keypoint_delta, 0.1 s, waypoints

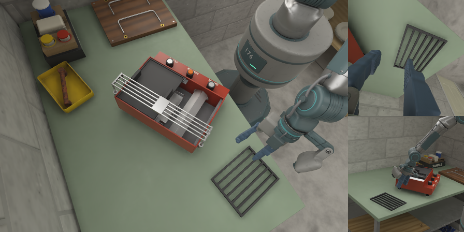R 306 597 128, -19 95 -26, 66 -7 -74, 58. Base. Camera 714, 7 92 39, 100 -7 0

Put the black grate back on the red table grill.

R523541449517506519510507513 B500500500
